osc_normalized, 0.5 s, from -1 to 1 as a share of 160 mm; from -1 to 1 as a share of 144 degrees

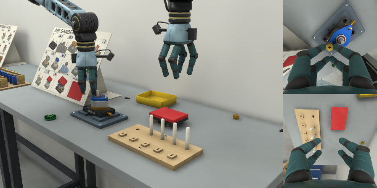R 424 -262 1069, 0 0 -100, 100 5 0, 44, tips 18 -30 131, 19 30 131, -19 31 131, -19 -31 131. L 327 45 974, 1 1 -100, -67 -74 -1, 14, tips 19 14 131, 19 -16 130, -19 -6 130, -19 5 130. Base. Camera -238 -785 1258, 67 68 -29, 71 -70 -1

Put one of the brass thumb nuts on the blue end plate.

[0.000, 0.000, 0.000, 0.000, 0.000, 0.000, 0.21, 0.000, 0.000, 0.000, 0.000, 0.000, 0.000, 0.000, 0.000, 0.000, 0.000, 0.000, 0.000, 0.074, 0.040, -0.002, 0.000, 0.003, -0.296, 1.00, 0.000, -0.016, -0.011, 0.000, 0.011, -0.005, 0.000, 0.015, -0.013, 0.000, -0.015, -0.013, 0.000, 0.000, 0.000]
